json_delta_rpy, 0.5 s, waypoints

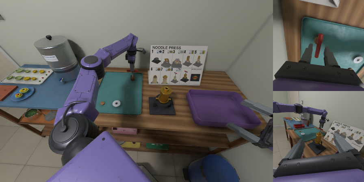R 481 -80 293, 6 100 -7, 94 -3 35, 94. L 585 549 123, 0 0 -100, -77 -64 0, 38. Base. Camera 108 54 611, 49 46 -74, 69 -73 0

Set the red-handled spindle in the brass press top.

{"right": {"position": {"x": -0.1, "y": -0.6, "z": 0.1}}, "left": {"position": {"x": 0.5, "y": -0.1, "z": -23.4}, "rotation": {"roll": 0.1, "pitch": -0.5, "yaw": -0.3}}}
